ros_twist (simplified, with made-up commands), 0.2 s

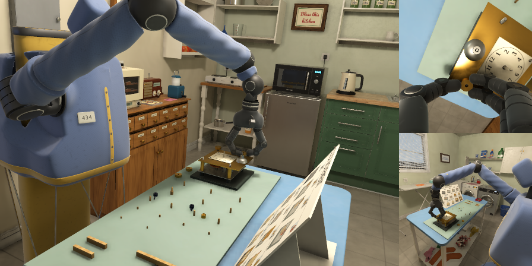R 654 275 85, -1 -1 -100, -84 -54 1, 13, tips 0 -19 158, 15 16 160, -15 16 160. Base. Camera 1141 -782 472, -53 81 -26, 82 57 8

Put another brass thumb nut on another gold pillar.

twist: {linear: {x: 0.000, y: 0.000, z: 0.000}, angular: {x: 0.00, y: 0.00, z: 0.00}}
gripper: {position: 0.015}
thumb: {thumb_x: 0.000, thumb_y: -0.024, thumb_z: 0.009}
index: {index_x: 0.000, index_y: 0.019, index_z: 0.004}
middle: {middle_x: 0.000, middle_y: 0.017, middle_z: 0.003}
cmd_vel: {linear: {x: 0.000, y: 0.000}, angular: {z: 0.00}}
